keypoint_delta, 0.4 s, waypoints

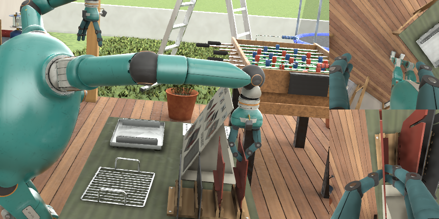R 265 538 1376, 0 100 -1, -100 0 3, 0, tips 0 -8 145, 12 6 147, -12 6 146. L -305 372 2228, 0 100 0, 67 1 -74, 126, tips 0 75 145, 12 -74 147, -12 -74 147. Base. Camera 708, 2 29 96, 100 -7 0

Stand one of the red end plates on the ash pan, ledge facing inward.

R499456501501501500501501500t500524486i500479489m500480489 L499500501 B500500500
